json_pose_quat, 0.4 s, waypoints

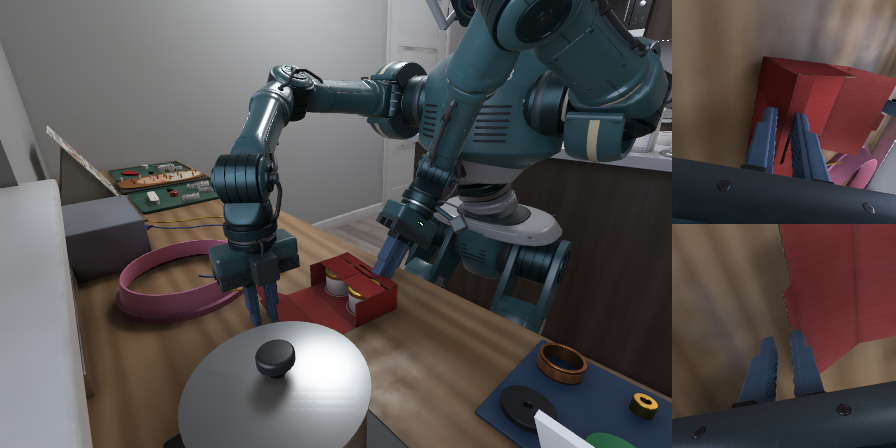R 563 -39 839, -2 0 -100, -99 14 2, 14. L 335 -3 837, 58 -8 -81, 80 -11 59, 15. Base. Camera 744 344 1147, -60 -70 -38, -75 66 -3
{"right": {"position": [0.563, -0.039, 0.839], "rotation": [0.006, 0.655, -0.756, -0.005], "gripper": 0.014}, "left": {"position": [0.335, -0.003, 0.837], "rotation": [0.233, 0.718, 0.624, 0.203], "gripper": 0.015}, "base": [0.000, 0.000, 0.000]}

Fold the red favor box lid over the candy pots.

{"right": {"position": [0.581, -0.041, 0.824], "rotation": [0.014, 0.654, -0.756, -0.015], "gripper": 0.015}, "left": {"position": [0.336, -0.003, 0.834], "rotation": [0.229, 0.718, 0.625, 0.202], "gripper": 0.014}}
